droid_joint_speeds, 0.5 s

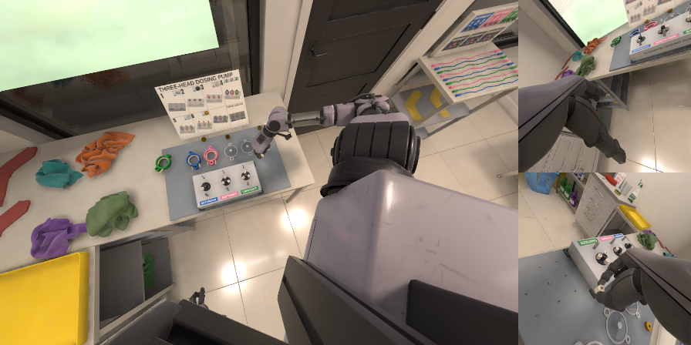R joints -30 52 108 80 -50 -63, 283 -396 928, -1 0 -100, 48 88 -1, 1, tips 15 36 124, 21 59 125, 5 44 65, -12 41 57, -27 39 52. L joints -39 2 143 13 -69 -19, 250 239 1022, 0 0 -100, -94 34 0, 96, tips 15 12 123, 26 -105 124, 5 -106 125, -16 -106 122, -40 -102 103. Torso joints 647. Base. Camera 177 -49 1732, 10 -30 -95, -94 -33 0

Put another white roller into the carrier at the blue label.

[0.60, -0.84, -0.04, -0.85, -0.63, 0.38, 1.00, 0.000, 0.000, 0.000, 0.000, 0.000, 0.000, 0.000, 0.000, 0.000, 0.000, 0.000, 0.000, 0.000, 0.000, 0.000, 0.00, -0.01, 0.00, 0.00, 0.00, -0.01, 0.00, 0.000, 0.000, 0.000, 0.000, 0.000, 0.000, 0.000, 0.000, 0.000, 0.000, 0.000, 0.000, 0.000, 0.000, 0.000, 0.000, 0.000, 0.000, 0.000]
